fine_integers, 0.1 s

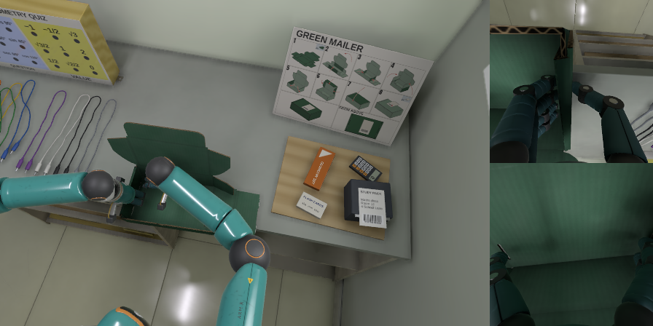R 543 35 853, 15 3 -99, -3 100 3, 126, tips 0 -98 129, 12 97 132, -12 97 132. L 483 160 861, 20 1 -98, -5 100 0, 3, tips 0 7 143, 12 -14 145, -12 -14 144. Base. Camera 229 -231 1855, 41 7 -91, 23 -97 3
54331,3533,85262,-385,29863,431,12610,0,-9776,12924,1152,9697,13198,-1152,9749,13184,48272,16040,86129,-692,29389,104,337,0,654,14293,1151,-1432,14540,-1151,-1355,14422,0,0,0

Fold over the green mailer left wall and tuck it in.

54319,3932,85112,-321,29866,426,12610,0,-9868,12937,1152,9726,13195,-1152,9783,13158,48272,16054,86010,-680,29386,145,0,0,-1315,13171,1151,384,13798,-1152,60,13817,-4,-1,0
